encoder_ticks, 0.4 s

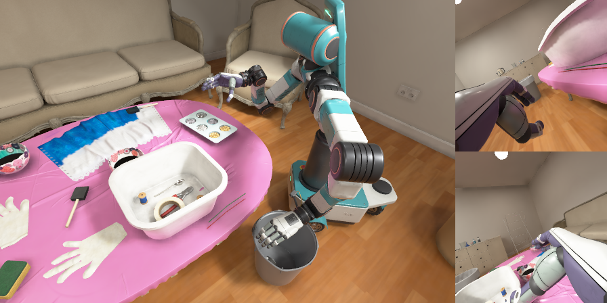R joints 56 11 -41 138 3 -70 85, 560 102 761, 34 86 -37, 91 -21 37, 93, tips 15 -10 122, 21 103 119, 4 105 123, -13 105 119, -28 101 98. L joints 26 99 -92 123 -54 -87 172, 316 530 441, 54 22 -81, -60 -58 -55, 42, tips 15 -19 122, 21 -76 123, 4 -76 123, -13 -76 120, -27 -76 107. Torso joints 27. Camera 415 1009 1237, 7 -75 -65, -99 -13 3
2688,2169,1581,3622,2078,1256,3012,93,15,-10,122,21,103,119,4,105,123,-13,105,119,-28,101,98,2349,3171,999,3443,1435,1060,4008,42,15,-19,122,21,-76,123,4,-76,123,-13,-76,120,-27,-76,107,27

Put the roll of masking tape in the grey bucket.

2689,2170,1583,3623,2079,1254,3012,93,15,-10,122,21,103,119,4,105,123,-13,105,119,-28,101,98,2721,3208,714,3408,1357,1091,4008,42,15,-19,122,21,-76,123,4,-77,123,-13,-76,120,-27,-76,107,27
